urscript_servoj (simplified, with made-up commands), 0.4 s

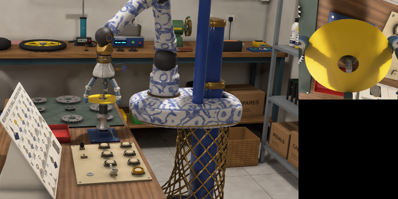R joints -66 18 -34 114 13 52 -50, 379 242 159, 0 1 -100, 24 97 1, 132, tips 0 -74 148, 64 37 148, -65 37 148. Torso joints 518. Base. Camera 602 2030 689, -22 -93 -28, -98 21 4
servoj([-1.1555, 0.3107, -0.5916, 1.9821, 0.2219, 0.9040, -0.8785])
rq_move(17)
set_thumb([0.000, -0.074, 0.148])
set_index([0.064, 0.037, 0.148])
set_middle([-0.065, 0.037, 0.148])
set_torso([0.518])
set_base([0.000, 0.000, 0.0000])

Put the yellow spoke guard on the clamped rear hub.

servoj([-1.1422, 0.3423, -0.5782, 1.9840, 0.2400, 0.8873, -0.8908])
rq_move(44)
set_thumb([0.000, -0.059, 0.150])
set_index([0.040, 0.026, 0.152])
set_middle([-0.041, 0.026, 0.152])
